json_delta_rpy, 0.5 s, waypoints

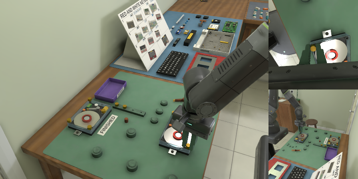R 383 65 45, 0 1 -100, 99 -17 0, 13. Base. Camera 320 574 616, 35 -73 -59, -91 -42 -2

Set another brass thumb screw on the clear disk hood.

{"arm": {"position": {"x": 0.8, "y": 0.0, "z": -1.4}, "rotation": {"roll": -0.1, "pitch": 0.0, "yaw": -44.4}, "grip": 0.26}, "base": {"forward": -0.2, "left": 0.1, "turn_left": 0.0}}
